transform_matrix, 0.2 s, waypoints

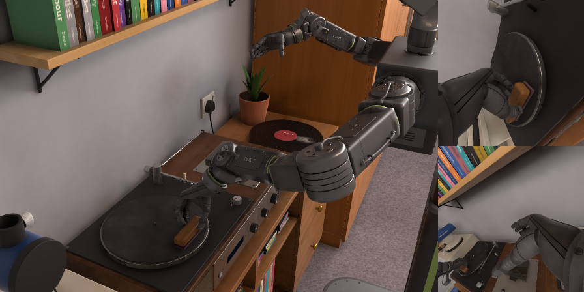R 505 -72 448, -6 91 -42, 100 5 -3, 81, tips 13 -10 103, 18 89 104, 3 90 105, -11 90 102, -24 88 86. L 470 467 167, -9 51 -86, -98 9 15, 30, tips 12 -15 105, 17 -59 105, 3 -57 105, -11 -55 103, -23 -54 92. Camera -10 1252 905, 40 -77 -49, -89 -46 0
right matrix: 0.004 0.998 -0.055 0.505 0.416 0.049 0.908 -0.072 0.909 -0.026 -0.415 0.448; gripper: 0.081; thumb: 0.013 -0.010 0.103; index: 0.018 0.089 0.104; middle: 0.003 0.090 0.105; ring: -0.011 0.090 0.102; little: -0.024 0.088 0.086
left matrix: -0.154 -0.984 -0.086 0.470 -0.858 0.090 0.506 0.467 -0.491 0.152 -0.858 0.167; gripper: 0.030; thumb: 0.012 -0.015 0.105; index: 0.017 -0.059 0.105; middle: 0.003 -0.057 0.105; ring: -0.011 -0.055 0.103; little: -0.023 -0.054 0.092

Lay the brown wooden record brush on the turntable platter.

left matrix: -0.151 -0.985 -0.081 0.475 -0.858 0.090 0.505 0.464 -0.490 0.146 -0.859 0.198; gripper: 0.043; thumb: 0.012 -0.008 0.105; index: 0.017 -0.067 0.105; middle: 0.003 -0.067 0.105; ring: -0.011 -0.066 0.103; little: -0.023 -0.066 0.092
